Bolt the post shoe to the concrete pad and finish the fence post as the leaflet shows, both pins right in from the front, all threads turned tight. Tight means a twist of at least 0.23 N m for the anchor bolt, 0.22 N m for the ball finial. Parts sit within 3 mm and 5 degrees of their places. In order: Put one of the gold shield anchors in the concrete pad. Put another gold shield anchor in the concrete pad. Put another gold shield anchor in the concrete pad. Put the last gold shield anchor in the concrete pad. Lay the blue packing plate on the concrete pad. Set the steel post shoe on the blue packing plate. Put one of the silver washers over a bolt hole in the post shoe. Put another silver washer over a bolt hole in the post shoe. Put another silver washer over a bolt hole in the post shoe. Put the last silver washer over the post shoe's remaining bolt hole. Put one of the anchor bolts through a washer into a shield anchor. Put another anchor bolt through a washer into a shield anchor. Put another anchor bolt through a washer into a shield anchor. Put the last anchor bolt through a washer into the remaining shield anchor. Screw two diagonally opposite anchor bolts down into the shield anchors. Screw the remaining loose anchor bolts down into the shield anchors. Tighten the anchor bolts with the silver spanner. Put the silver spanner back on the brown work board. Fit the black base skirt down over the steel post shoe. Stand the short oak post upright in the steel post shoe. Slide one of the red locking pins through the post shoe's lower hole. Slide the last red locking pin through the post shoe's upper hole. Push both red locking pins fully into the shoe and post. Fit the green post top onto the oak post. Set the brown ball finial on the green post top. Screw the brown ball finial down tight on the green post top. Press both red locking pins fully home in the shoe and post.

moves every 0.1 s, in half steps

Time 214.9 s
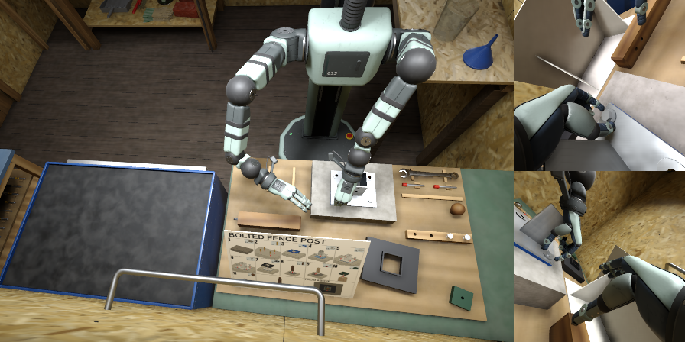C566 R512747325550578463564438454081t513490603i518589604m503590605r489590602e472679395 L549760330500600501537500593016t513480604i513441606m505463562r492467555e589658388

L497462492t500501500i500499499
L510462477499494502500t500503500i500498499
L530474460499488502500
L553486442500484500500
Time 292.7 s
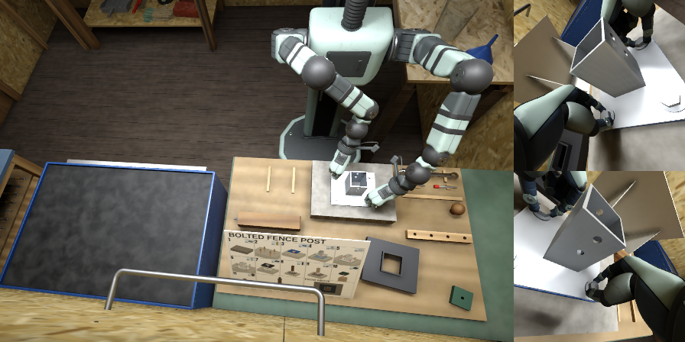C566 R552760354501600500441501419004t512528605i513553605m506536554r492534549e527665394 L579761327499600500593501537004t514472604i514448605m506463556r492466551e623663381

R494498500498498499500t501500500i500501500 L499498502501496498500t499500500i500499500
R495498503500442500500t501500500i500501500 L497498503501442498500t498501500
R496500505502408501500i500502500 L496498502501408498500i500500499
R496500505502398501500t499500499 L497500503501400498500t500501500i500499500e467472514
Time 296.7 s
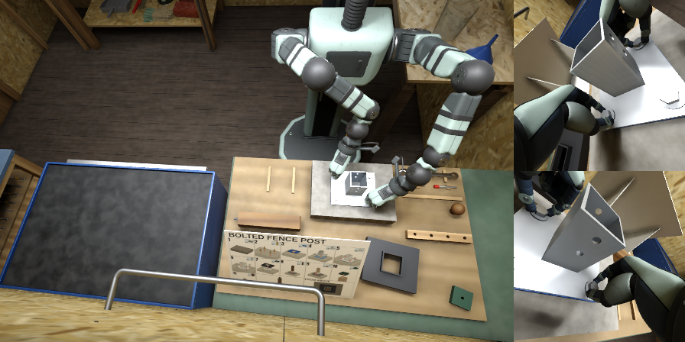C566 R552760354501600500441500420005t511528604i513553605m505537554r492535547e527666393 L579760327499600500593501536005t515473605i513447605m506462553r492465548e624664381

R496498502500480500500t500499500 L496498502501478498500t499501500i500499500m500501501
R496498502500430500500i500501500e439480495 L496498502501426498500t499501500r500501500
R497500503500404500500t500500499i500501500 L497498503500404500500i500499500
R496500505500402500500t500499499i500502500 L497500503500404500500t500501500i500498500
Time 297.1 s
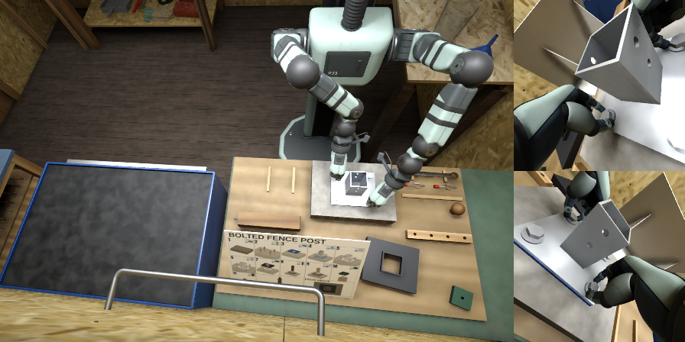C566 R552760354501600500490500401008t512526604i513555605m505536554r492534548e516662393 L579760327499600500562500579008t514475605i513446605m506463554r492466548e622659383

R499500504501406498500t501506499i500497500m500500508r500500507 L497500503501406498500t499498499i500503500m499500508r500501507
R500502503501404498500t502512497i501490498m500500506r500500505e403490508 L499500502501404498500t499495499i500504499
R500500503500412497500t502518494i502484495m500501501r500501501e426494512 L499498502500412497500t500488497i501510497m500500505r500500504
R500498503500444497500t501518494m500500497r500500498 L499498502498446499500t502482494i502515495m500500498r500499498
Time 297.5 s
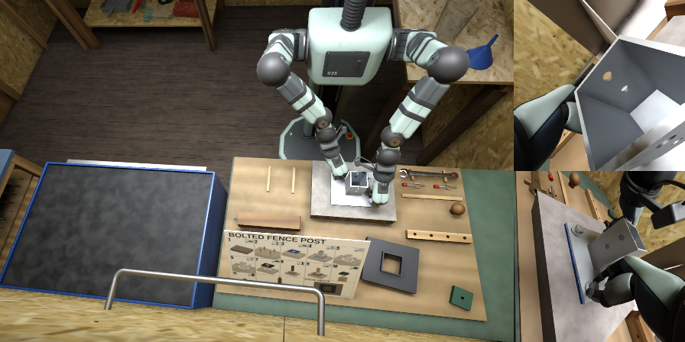C566 R552760354501600499548499412004t513528604i513553605m506536560r492534553e496659395 L579760328500600501506499600006t512474605i513447605m505464561r492467554e607656385

R500500500501488498500r500500498 L500500500498488499500t503481493i503516494
R502500501502536501500t499513496i502488496m500500497r500500498e526500494 L502498501500536500500
R502500501500574503500t499512496i502489496r500500498e564502490 L502498501500574500500m500500497r500500498
R501500498499592502500t499509497i502492497m500500497r500500498 L502500501499592502500t503483494r500500498
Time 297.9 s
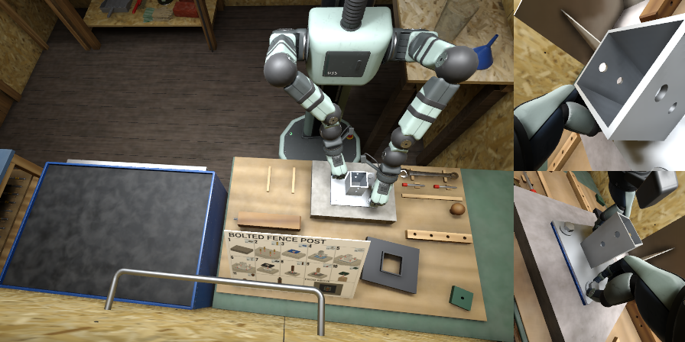C566 R552760354501600500521500402004t512528604i513553605m506536555r492534550e501660394 L579760328500600500535500594004t513472604i514448605m505464557r492466551e612656385

R498498499499598502500i501493498m500500498r500500498 L500498500500598503500m500500497r500500498
R497498497499602502500t501512496i501491497m500501498e608522501 L499498502502602501500
R497498497497608500500t501513496i501489497r500501499 L499498502500608500500m500500498r500499498
R496496499497584500500t501507498i501495499 L499498502499584502500t501491498i501508498m500500499r500500499
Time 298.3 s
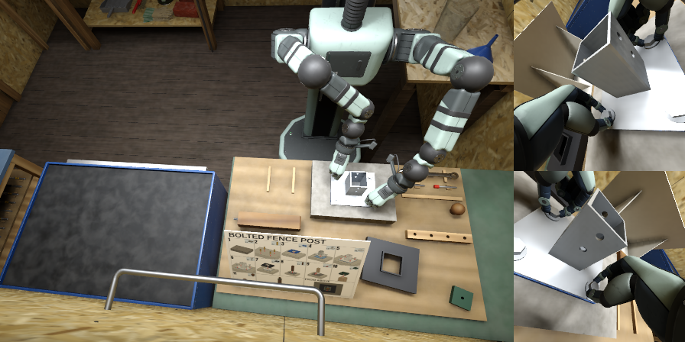C566 R552760354501600500448501415005t512528604i513553605m506537553r492535548e524664394 L579761327500600500590500544004t514472604i514448605m505464554r492465549e623662382

R496496502497540500500t500501500i500501500m500499501r500500501e540512506 L497498503499540502500t499500500i500501500m500500501r500500501
R493498502500486500500t501500500 L497498503500484500500t499501500i500499500
R493498502500434500500t501500500i500501500 L497500503501432498500
R496500505500404500500t500500499i500502500 L496500505501404498500t499501500
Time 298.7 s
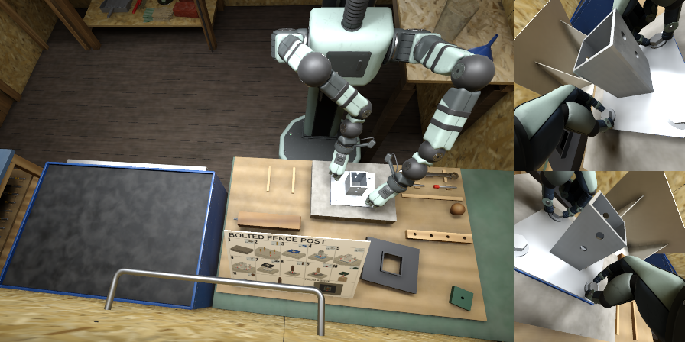C566 R552760354501600500468500405007t513526605i514554605m506536554r492535549e524662395 L579761327499600500577500564007t513474605i514446605m505464556r492465550e623661382

R498500506501398498500 L496500505501400498500i500499500
R499500504501398498500i499500501m500500508r500499507 L499500502501402498500t501494499i500504499m500500507r500501505
R500500503501404498500t501504500i500498500r500499506e392500499 L500500500501406498500t501487496i501510497m500500504r500501503e432492502
R503500503500410497500t501510498i501491498m500501504r500500503 L500498500498412499500t502481494i502516495m500499500r500499500
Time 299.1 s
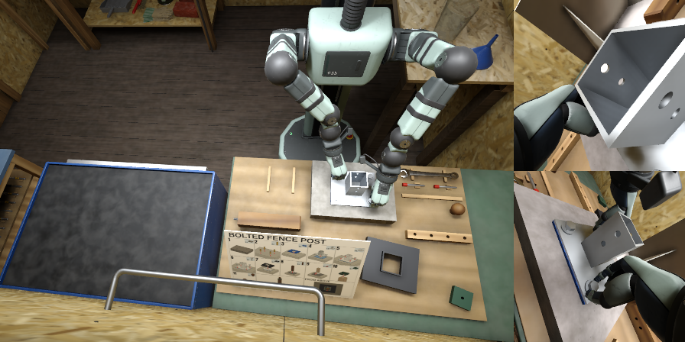C566 R552760354500600500540500408006t513527604i513556605m506536561r492533554e502659395 L579761327499600501515499599005t512474604i514448605m505464560r492466553e612656385

R503498503500440497500t502515495i502486495m500500498r500500498 L499498502498444499500i502515495m500500497r500500498
R502498501500482497500 L499498502498484499500r500500498
R502500501500532500500t501515495i502487496m500500497r500500498e517508493 L502498501500532500500t505482494m500500497r500500498
R502500501499572502500i502487496m500500497r500500498e549512487 L502498501502572501500r500500498
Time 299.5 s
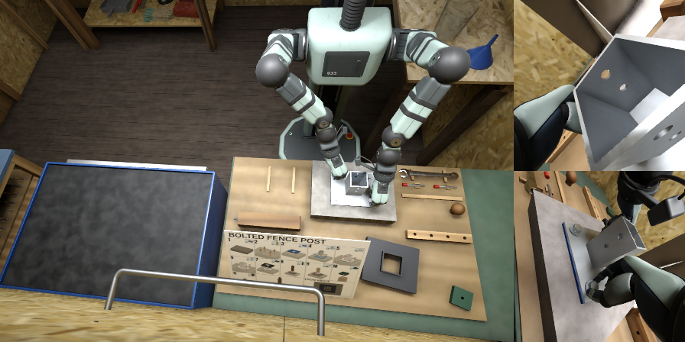C566 R552760354501600500539500408004t513529604i514553605m506536557r492534552e496660395 L579760328500600500517500599004t511473604i513448605m506464556r492466550e608656385

R502498501499590502500r500500498 L502498501502590501500m500500497r500500498
R500498500499596502500m500500497r500500498 L500498500499594502500
R498498499499596502500 L499498502499596502500t503483494m500499498r500499498
R498498499497602500500r500500498e596532499 L496498502500602500500
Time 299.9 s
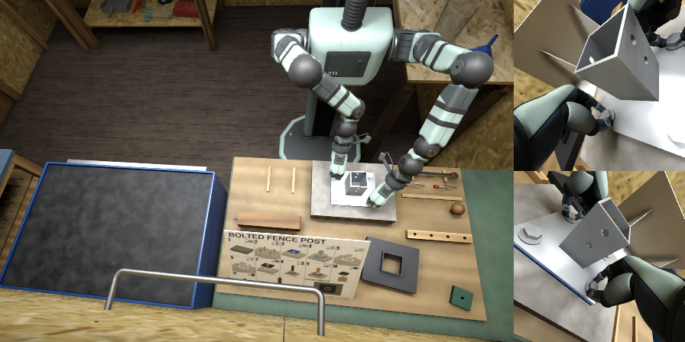C566 R552760354501600500468500405004t512528604i514553605m506536554r492534550e518662393 L579760327500600500578500563005t513473605i513448605m506463553r492465548e622659383

R497496500497590500500t502510497i501492498r500500499e580530503 L496498502500590500500t501489497i501509497
R497496500498550499500t500502500i500499500m500500501r500500501 L497498503499550502500t500498500i500502500m500501501r500501501
R496498502500496500500t501500500i500501500 L497498503499496502500t500501500i500499500m500501501
R496498502500442500500t501500500 L497498503500442500500
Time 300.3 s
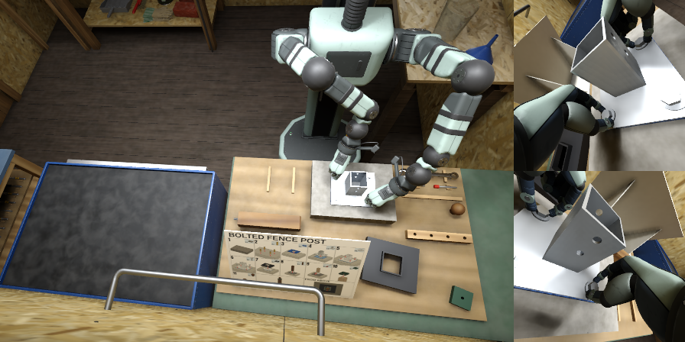C566 R552760354501600500449500414006t512526605i514554605m506536555r492534550e527665394 L579760327499600500589501545007t513475605i513446605m506463554r492466548e624663381

R496500502500408500500i500501500 L496500505501408498500t500501500i501499500
R496500505501400498500t499500499i500502500 L497500503500400497500i500499500
R498500506501404498500t500501500i499501501m499500507r500500505 L499500502500404497500t499497500m500500509r500500507
R500500503501406498500t500505499i499497499e394496503 L499500502501406498500t500494498i500504499m500500508
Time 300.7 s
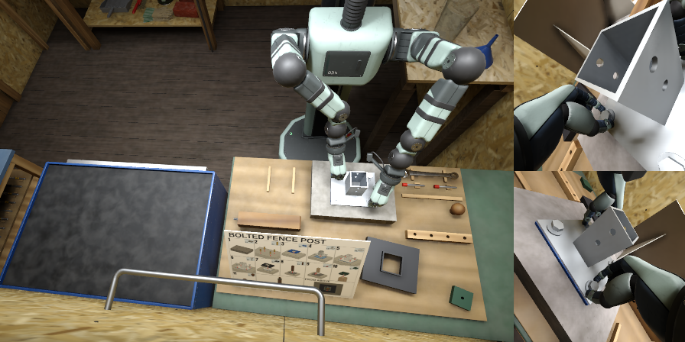C566 R552760354500600500519500402007t513526604i513556606m505536559r492533553e507660394 L579761328500600501536499593008t512475605i513445605m506464559r492466552e616656384

R500500503500408497500t501511497i501489497m500501503r500501502 L499498502500408500500t501488496i501510497m500499504r500500503
R500498503500432497500t501510497i501491497m500501498r500501498 L499498502498434499500t503482494i502516495m500500498r500500498
R500500500498470499500t500510497m500500497 L498498499498472499500t503482494i502516495
R502500501500516500500t500510497i501491498m500500497r500500498e510504495 L500498500498518499500m500500497r500500498
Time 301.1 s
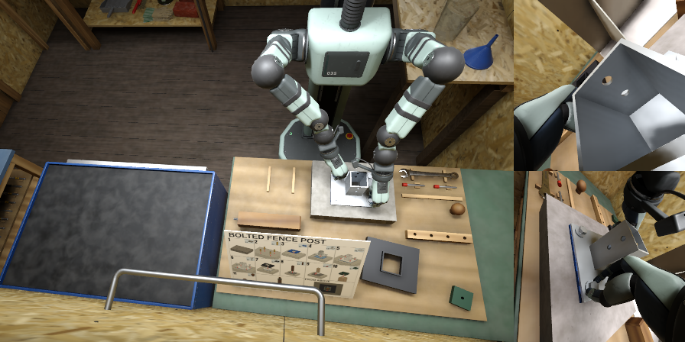C566 R551760354501600499553499415004t514528604i513554605m505536558r492534552e493661395 L578760328500600500500500600004t511473604i513448605m506464559r492466552e605656385

R502500501500562500500t499511496i501490497r499500498e546504490 L502498501500562500500i502514495m500500497r500500498
R503500500500588500500t500512496i502489497m500500498r499500498 L502500501500588500500r500500498
R501500498499594502500t501514495i502488496m500500498r500500498 L502500501499594502500m500500497r500500498
R498498499499596502500t502515495i502487496m500500498r500501498e609516496 L500498500499596502500
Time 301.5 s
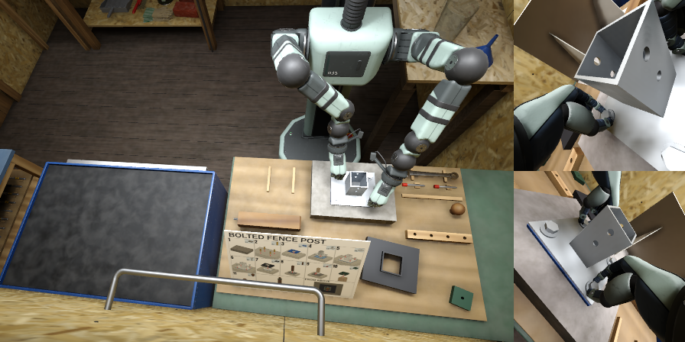C566 R552760354501600500492500400004t512528604i514553605m505537556r491534550e510661393 L579760328500600500560500580004t512472604i513448605m506464555r492466550e618657384

R497498497499602502500t502516494i501486495m500501498r500501498 L497498500500602500500m500500498r500499498
R497498497497600500500t502512496i501490497r500500499 L497498500500600500500t501487496i502511496
R497498500497564500500t501505499i501497499m500500501r500499500 L499500502499562502500t500495499i501504499m500500501r500500501
R496500502500516500500t500501500i501501500r500499501 L497502503500514500500t499500500i500499500
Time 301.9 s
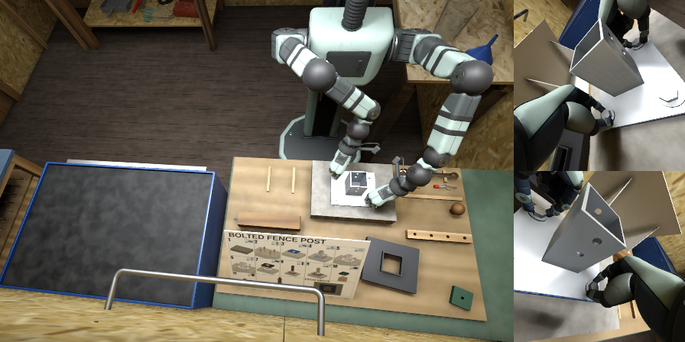C566 R552760354501600500441500419005t512528604i514553605m505537554r491535549e527666393 L579761327499600499593501536005t513473604i513447605m506464554r492466549e623664380

R495502503500458500500t501500500i500501500 L496502502501458498500t499501500
R495502503500414500500t500499500i500501500 L496502502501414498500e493474515
R496502505501400498500i500502500 L497502503501400498500t500501500i500499500
R497502503501402498500i499503501m500499505r500500505 L497502503501402498500t501499500m500500504r500500503
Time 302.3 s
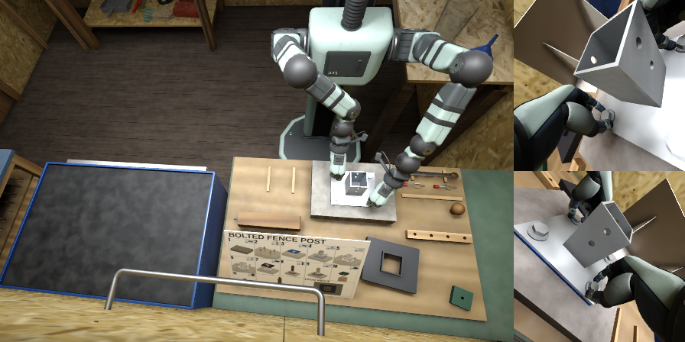C566 R552760354501600500496500400008t513526604i514556605m505537556r491534550e514662393 L579761327500600501557500582008t511475605i513445605m506464555r492466550e621659383

R497504503500402500500t500506499i499496500m500500506r500500506e392494502 L499502502500402500500t501495499i500503499m499500507r500500505
R499502504500404500500t501512496i501489497m500500503r500500502e419488512 L499502502498404499500t502488497i501510498m499500504r500500503
R500502503501422498500t500518494i502484495m500500498r500500498e447492510 L497500503498422499500t504482494i502515495m500499499r500499499
R498502499500460497500t500516494 L496500502500460500500t505482494i502514495m500500497r500500498
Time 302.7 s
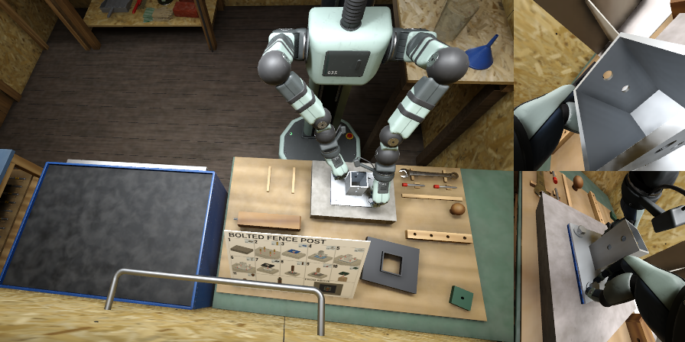C566 R552760354500600500551499414003t515529604i513553605m505536559r491534553e497659395 L579761328500600500502500600004t509473604i513448605m505464560r492466553e607656385

R498502499500506500500m500500497r500500498 L497502500500508500500i503514495r500500498
R498502499502554501500i502487495m500500497r500500498e548498497 L496502502500554500500t506483494m500500497r500500498
R498502499500584500500r500500498 L497502503502584501500r500500498
R497502497499596502500 L495502503502596501500m500500497r500500498
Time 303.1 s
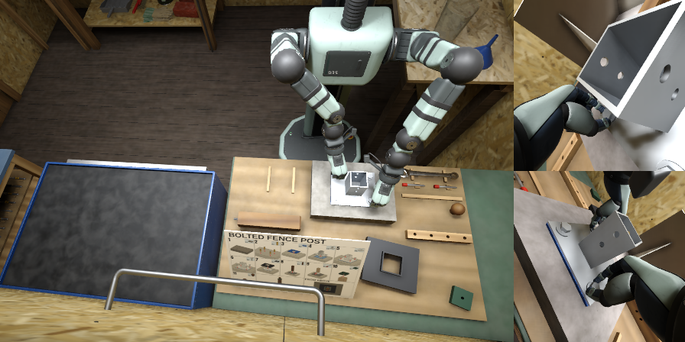C566 R553760354501600500514500401003t514529604i513553604m505536555r491534550e506658395 L580761327500600500541500591002t510470603i514449605m505463556r492466550e615657384

R494502498499600502500m500500498r500501498 L492502503500600500500
R493500499499604502500e596536496 L492502506500606500500t504486495i501514495m500499498r500500498
R493500499499602502500 L492500506502604501500
R493500502499570502500i502487496m500501499r500501499 L493500508502570501500
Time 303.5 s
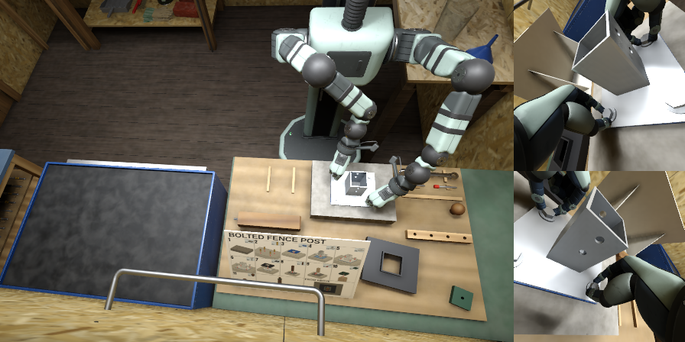C566 R553761353501600500444501417003t513528604i513552604m506536554r491535548e527663395 L579761326500600500592501540002t511470604i513449605m505463553r492466548e624663381

R493500505499526502500 L495500509500528500500r500499499
hold
hold
Rt501513496i501490497 L494502510503500500500t502489496i502512496
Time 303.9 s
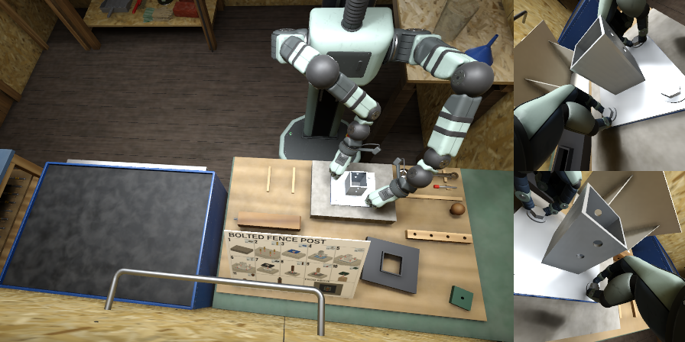C566 R553761353501600500439501420004t512528604i513552605m506537553r491536548e530664395 L579761326500600499594501534002t512470604i513448605m505462553r492465547e624664380

R493500505500492500500t500505499i500496499 L494502510503492500500t501496499i501504499
R493502505500454500500t500499500i500501500e461490493 L494502510503454500500t500501500i500499500
R493502505502414501500 L495502509503414500500
R492502506502398501500t499499500i500501500 L493502508501400498500i500499500
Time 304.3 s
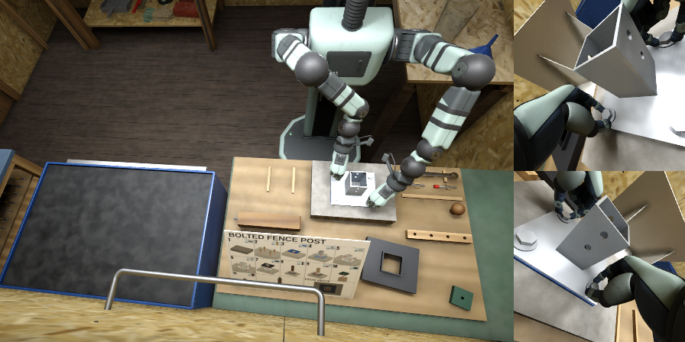C566 R553760354501600500469500405005t515528604i513553605m506537553r491536548e522661394 L579761327499600500577501564005t509472604i513447605m505462553r492465547e623660382

R493504505501398498500i500501500m500499507r500498507 L495502506501400498500t504500500m500501507r500501506
R497504503501402498500t499507498i501494499m500499508 L497500503501402498500t505492499i501506499m500501508r500501507
R500502503501404498500t500513496i502487496m500500504r500499503e397506500 L500502500501404498500t503486496i502512496m500500504r500500503
R502502504500424497500t500516495i502484495m500501498r500500498 L500502500498424499500t503482494i502515495m500500498r500500498
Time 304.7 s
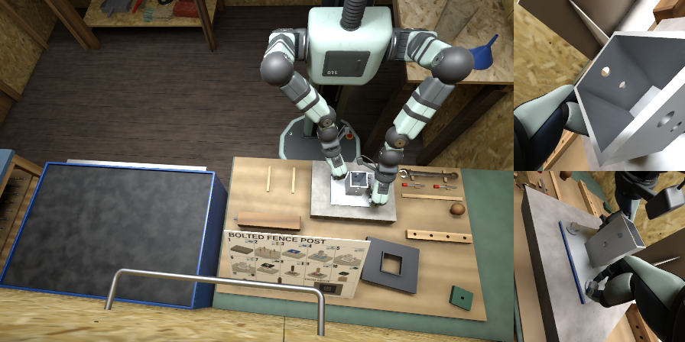C566 R551760354500600500547500412004t514529604i513554605m506536559r491534553e499659395 L578761328499600501508500600004t510473604i514448605m505463559r492465553e610656385

R502502504500462497500m500500497 L499502502498462499500
R503502503500506500500m500500497r500500498 L502502501500508500500m500500497r500500498
R503504503500552500500m500500497r500500498e532514488 L503502503500554500500m500500497r500500498
R503504503500582500500r500500498e563518483 L503502503500582500500r500500498
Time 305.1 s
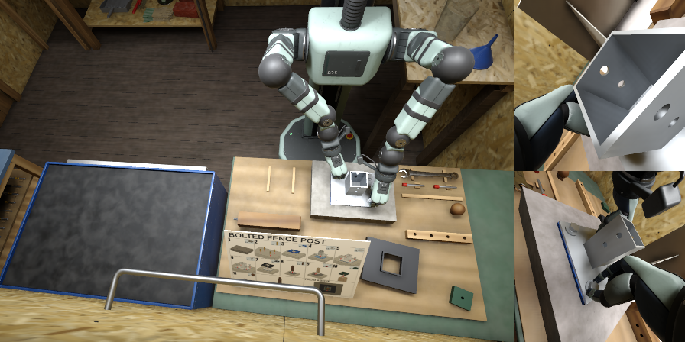C566 R552760354501600500530499405003t511529604i513553605m506537555r491534550e498660394 L579761328500600500525500597004t512472604i513448605m506463555r492466549e610656385

R500502500500592500500 L500502500500592500500
R498502499499594502500t504514495m500501498r500501498 L500502500500596500500t501484494m500499498r499499498
R498502499499602502500 L499502502500602500500
R497502500499604502500 L497502500500604500500
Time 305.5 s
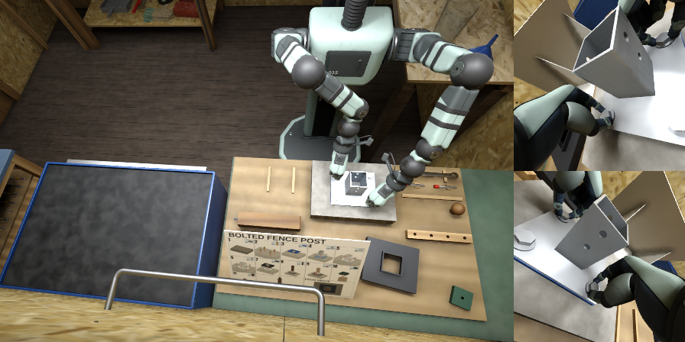C566 R552760354501600500458500409004t509528604i513552605m506538553r491535548e520663393 L579761327500600500584500554004t515472604i513448605m506463553r491465547e622660382

R496500502500574500500t507516494r500501499 L499502502502572501500
R497500503500530500500 L497502503502528501500t496484494r500499500
L496502505500506500500
Rt509516495i502488496
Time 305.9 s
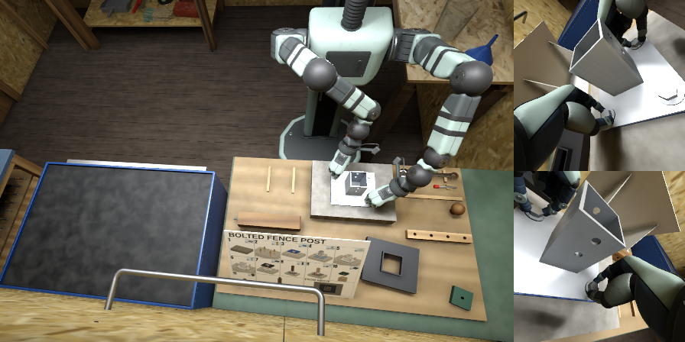C566 R552761354501600499439500421004t509528604i513552605m506538553r491536547e528666393 L579761327499600499594501534004t515471604i513447605m506462553r491464547e624664380

Lt495486495
Rt504507498i501494498 Lt497493498i501507498
R499500502500498500500t499500500i499500500 L497502503501498498500t501500500i500501500
R499500502500470500500t499499500i499501500 L497502503501470498500t500501500i500499500
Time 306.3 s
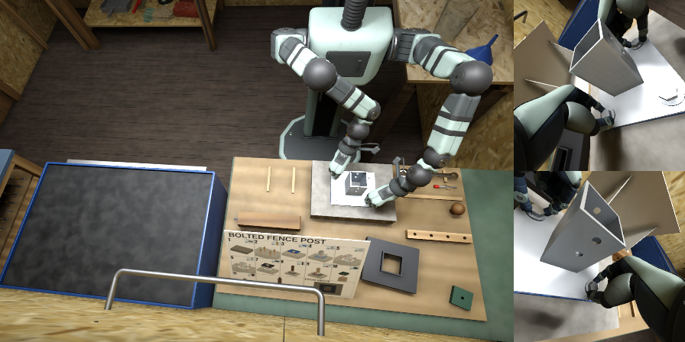C566 R552761354500600499442500419006t509527604i513553605m506538553r491536547e528666393 L579761327499600500593501538005t516473604i513447605m506462553r491464547e624664380

R499502502501428498500 L497502503501426498500i500499500
R496502505501404498500t500499500i500501500 L496502505501404498500t500501500i500499500e481470516
R495502506501402498500t500499500i500501500 L496502505501400498500i500499500
R497502503501406498500t503504499i500497499m500499509r500498508 L499502502501404498500t499496499i501504499m500501509r501502508
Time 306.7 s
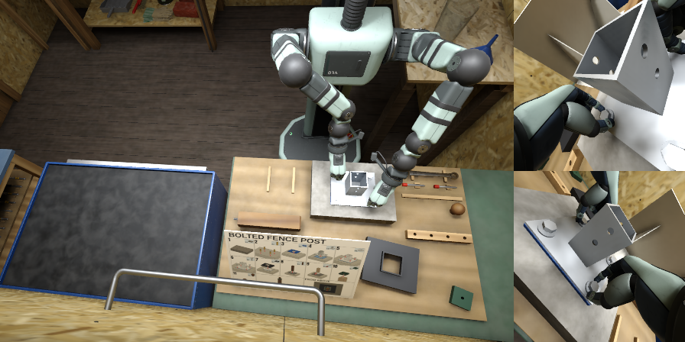C566 R552760354501600500507500400009t509525604i513556605m506538553r491536547e511661393 L579761328500600501547500588009t515475604i513445605m506463553r491464548e619658384

R500502503501408498500t504511497i502489497m500499507r500498506e400498503 L500500500501406498500t499489497i501510497m500501507r501502506
R502502504500412497500i501490498m500500503r500500503 L500500500498412499500t500486496i502513496m500500503r500501502
R500500503500444497500i501491498m500500498r500501498 L499500502498444499500t502485495m500500498r500500498
R502502501500484500500t500510497i501491498 L500500500498482499500t504485495i502512496
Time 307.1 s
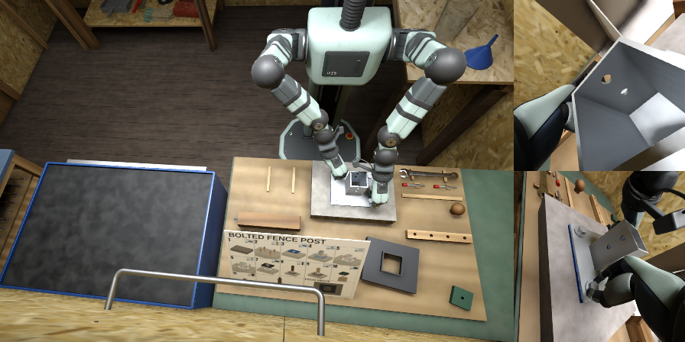C566 R551760354501600499554499416004t513528604i513553605m506537558r491535552e493661395 L578761328500600501500499600004t511473604i513448604m506463558r492466552e606656385

R504504501502532501500t499511497i502490497m500500498r500500498e521508491 L502502501500530500500t505484495i502513496m500500497r500500498
R502502501502572501500t499512496i502489496m500500498r500501498e559508487 L502502501500572500500r500500498
R500502500500590500500t501514495i502488496 L502502501499590502500m500500497r500500498
R498502499499596502500t504515495i502486495m500500498r500501498 L499502502500594503500
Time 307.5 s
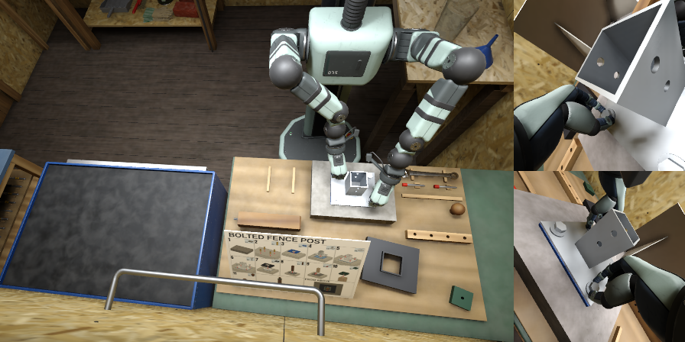C566 R552760354501600500505500400004t507528603i514553605m506537555r491536549e505661393 L579761327500600500549500587004t518472604i513447605m506464555r492466549e616657384

R496502499499598502500 L497502503500598500500t498485494m500499498r500499498
R496500499499604502500t508516495m500501498 L495502503500604500500
R494500500499594502500 L495502503500592500500
R492500503499554502500 L496500505499550502500
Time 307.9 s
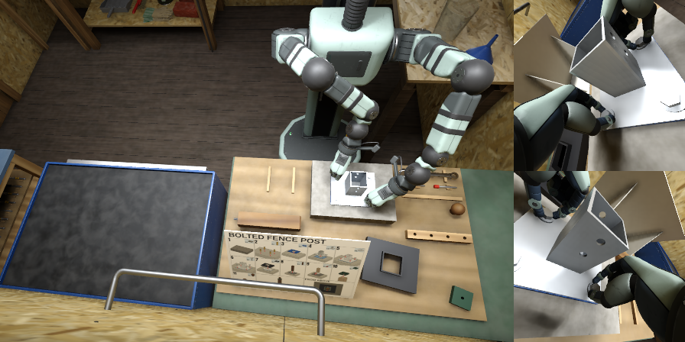C566 R553761353501600500442500418004t509529604i515552604m506538553r491536548e526666393 L579761327499600500593501537004t519472604i513448605m506463553r492465547e623663381

L499500502500516500500t494486495r500499499
hold
Rt507516495r500500499
Rt504510497i500492497 Lt496491497i501508497
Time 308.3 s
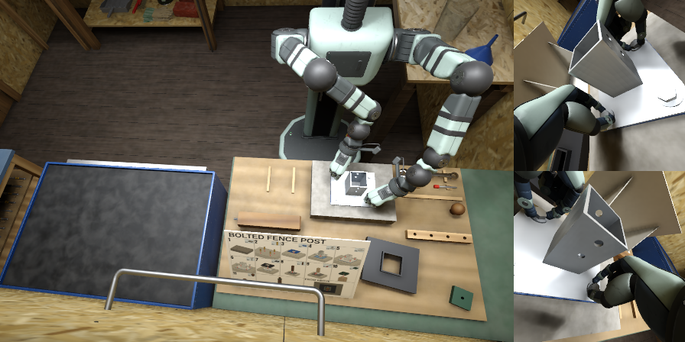C566 R553761353501600499440500420004t509528604i515552605m506538553r491536547e528666393 L579761328499600500594501534004t519472604i513448605m506463553r492464546e624664380

Rt500502500i500498500r500500501 Lt500498500i500501500
R492500503500484500500t499500500i500500499r500500501 L500500500501480498500t501500500i500499500
R495502503500442500500t498499500i501500500e446484493 L500502500501438498500t500501500
R495502503500410500500i500501500 L499502502501408498500i500499500
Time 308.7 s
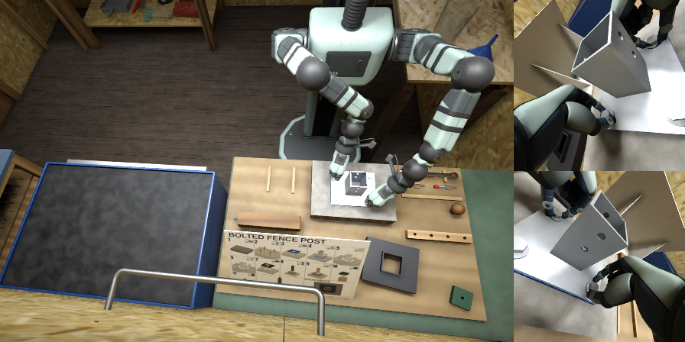C566 R552761354501600500466500406007t510527604i515554605m506538553r491536548e523664393 L579761327499600501579500561007t519473604i513446605m506463553r492464546e623662382

R496502505501402498500t498499499 L499500502500402497500t500501500i500499500
R496502505501402498500t503502500i498501500m499499509r500498507 L499500502500404497500t493500500i499499500m499501509r500502509
R497502503500406500500t504510498i499494498m499499508r500498506e401490507 L499500502498406499500t494499500e436490503
R499502502500406500500t503509499i499495499m500500503r500499502e419492512 L499500502498406499500t496495499i501505499r500501506
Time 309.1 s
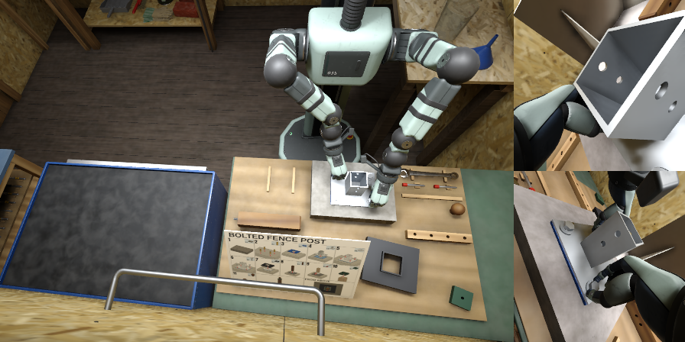C566 R552760354500600500537500407005t513528604i514554604m505536560r491534554e501660394 L579761328500600500518500598008t514474604i513444605m505464561r492466554e613656384

R500500503500434497500t501507498 L499500502498434499500t499493498i501507498m500499500r499500500
R500502500t500507498i500495499m500500498 Lt500492498i501508498m500500498r500500498
R501504498500524500500t499508497i501492498m500500498r500501498e514506493 L500502500500524500500t502491497m500500497r500500498
R503502500502566501500t499510497i501492498m500500498e554504489 L502502501502566501500t503489497i501508498m500500497r500500498
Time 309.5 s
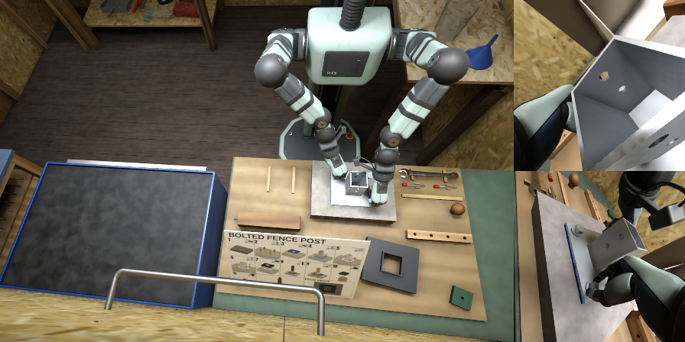C566 R552760354501600500542499409004t513529604i513553605m505537558r491535551e496660395 L578761328500600500514500599005t512473604i513447604m505464559r492466552e608656385

R500502500502588501500t500511496i502491497m500500498r500501498 L504502501502588501500t503488497i501508498r500500498
R498502499499594502500t502512496i501490497m500500498 L503502500500594500500t501488496i501510497m500500497r500500498
R497502497499600502500t505514496i501489497r500500498 L500502500500598500500t499487496i502511497r500500498
R497500497499606502500t507515495i501488496m500501498 L497502500500604503500t496487495i502513496m500500498r500499498
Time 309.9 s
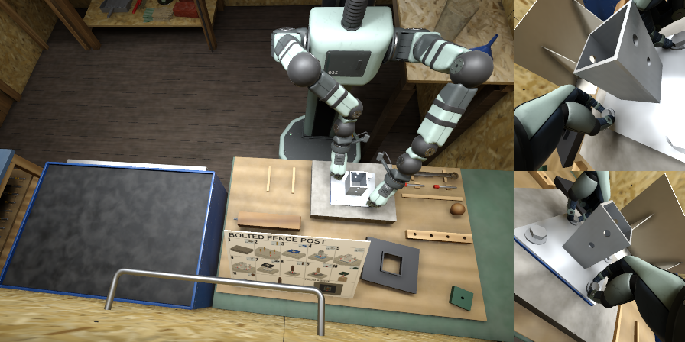C566 R553760354502600500473501404003t511529604i514553605m505537555r491535549e517661394 L579761327500600500575500567004t519471604i513447605m505463556r492466550e622659383

R493500499499600502500t507517495i501487496r500501498 L496502502500600503500t495486495i503514495m500499498r500499498
R490500502499562502500 L497500503500562500500
R489500504499524502500 L500500500498522499500t495485495i502514495m500499498r500499498
hold
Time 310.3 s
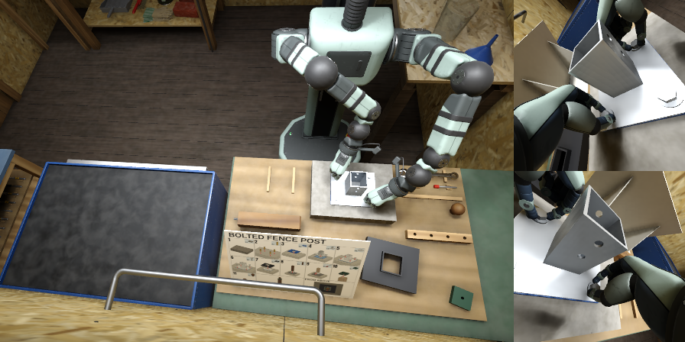C566 R553760353502600499440501420003t511529604i515553605m505538554r491536547e529665394 L579761328499600500594501534004t520471604i513448605m505462553r492464548e624664380

hold
Rt503511496i500490497m500500499 Lt495486495
Rt501503499i500497499 Lt494492497i501508497m500500502r500501502
Rt500499500i500501500m500500501 Lt493502500i501500500m500501505r500501504
Rm500500501 Lt493508501i500494501m500501505r500502508
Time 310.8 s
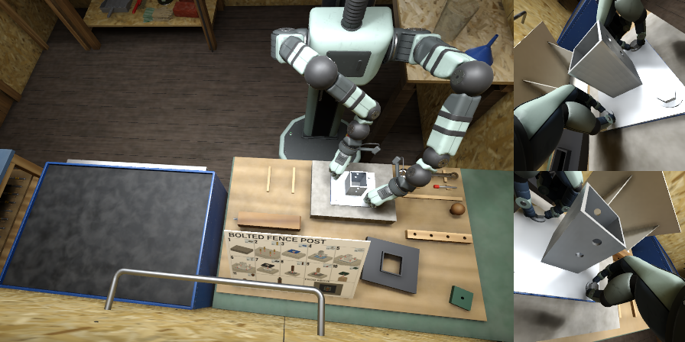C566 R552760354501600499439500420006t513528604i514554605m505538554r491536547e529665394 L578761328499600500594501534004t519472604i513448604m505463555r492465549e624665380

Rt498500500i500501500 Lt493509501i500493501m500501507r500502506
Rt498500500 Lt493508500r500501504
Rt499498500i501504500 Lt497504500i499498500m500500504
R497500503500500500500t500493499i500505500m500499503r500499503 Lt499502500
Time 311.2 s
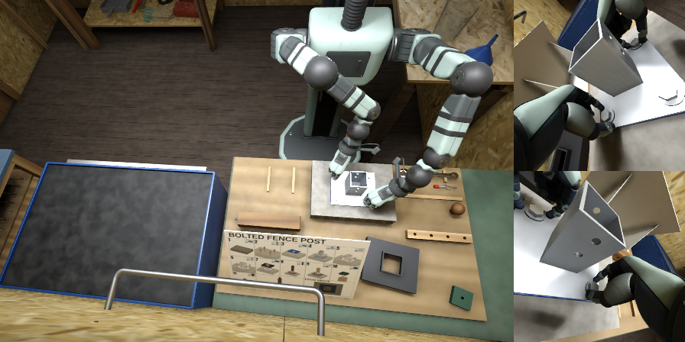C566 R552761354501600500439500421008t512526605i515556605m505538554r491536547e529665394 L579761327499600500594501534016t511481605i513441605m505464562r492467555e624665380

Rt500492499i499505500m500499505r500499504 Lt501500500
Rt501493499i498502500m500500505r500499504 Lt501499500i500501500
R499498502500498500500t501498500m500500504r500499504 L499498502500498500500
R499494502500490500500i499499500m500500503r500499504 L499494502500488500500
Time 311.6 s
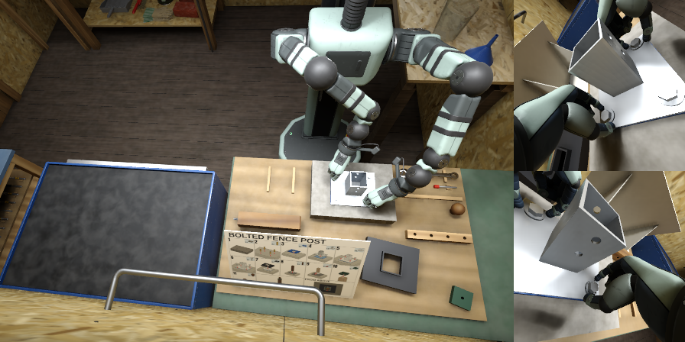C566 R552761354501600500440500420017t512518604i513560605m505537560r492535552e529665394 L579761327499600500594501535015t512481605i513441605m505464562r492467555e624665380

R499490502500480500500t500502501r500499503 L497490503500480500500
R497488503498474499500 L497486503498476499500
R497486503498472499500m500500501 L497486503498472499500
R497486503500472500500 L497486503500470500500
